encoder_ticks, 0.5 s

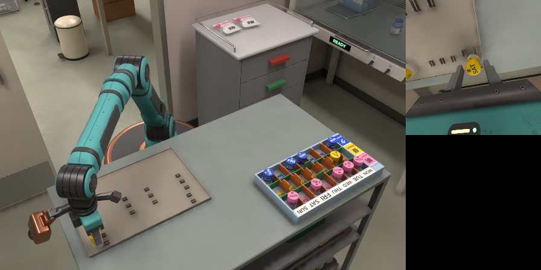R joints 44 26 67 0 87 52, 674 -597 943, 0 0 -100, 99 -11 0, 46. Base. Camera 1380 -734 1869, -60 46 -65, 62 79 -2
2551,2344,2809,2048,3037,2640,46,0,0,2048

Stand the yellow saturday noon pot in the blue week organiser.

2552,2343,2820,2048,3027,2640,28,0,0,2048
